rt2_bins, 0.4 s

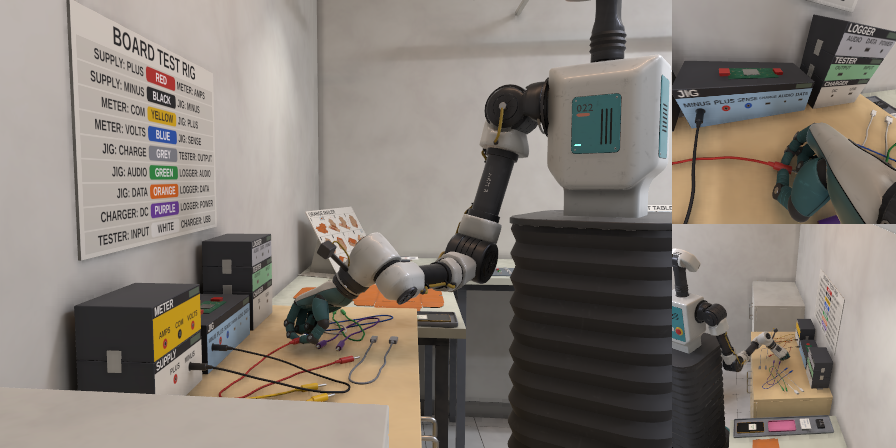R 450 -426 886, 44 -8 -90, -17 -99 0, 0, tips 18 35 106, 19 56 108, 7 45 63, -10 43 56, -22 42 51. Base. Camera 1228 266 1198, -79 -61 -8, -61 79 -1

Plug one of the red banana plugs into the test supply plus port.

0 134 155 121 129 127 61 255 128 126 129 128 130 129 128 128 128 128 128 128 128 128 128 128 128 128
